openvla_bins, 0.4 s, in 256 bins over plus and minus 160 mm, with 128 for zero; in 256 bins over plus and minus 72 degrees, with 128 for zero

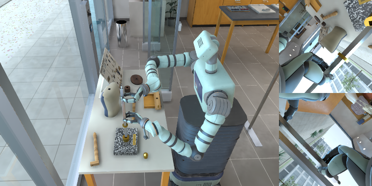R -91 24 1110, -100 1 2, -1 64 -77, 11, tips 13 25 104, 18 48 105, 4 49 105. L -87 150 1223, -100 1 1, 0 63 -77, 11, tips 13 -24 104, 18 -47 105, 3 -48 105. Base. Camera 1142, -1 -77 -64

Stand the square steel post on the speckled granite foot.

128 130 137 128 126 127 0 128 128 128 128 128 128 128 129 128 126 129 138 128 126 127 0 128 128 128 128 128 128 128 128 128 128 128 128
